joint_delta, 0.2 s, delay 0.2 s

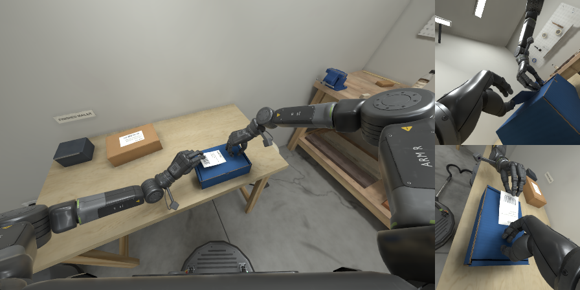R joints 97 29 -126 79 -33 39 105, 493 -93 948, 0 1 -100, 2 100 1, 13, tips 15 33 124, 24 62 126, 6 60 125, -9 40 65, -21 39 59. L joints 39 50 -83 100 -120 -39 159, 446 65 974, 67 -64 -38, -14 40 -91, 14, tips 16 -32 124, 23 -61 125, 7 -62 126, -10 -40 66, -21 -39 59. Torso joints 389. Base. Head -1 48. Camera 69 0 1479, 67 -1 -74, -2 -100 0

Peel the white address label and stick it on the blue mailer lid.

R515500492509496503512501t500499500i500497500m500502501r500500500l500500500 L500487501490502503496488t499494500i500506500m500507500r500500499l500500500
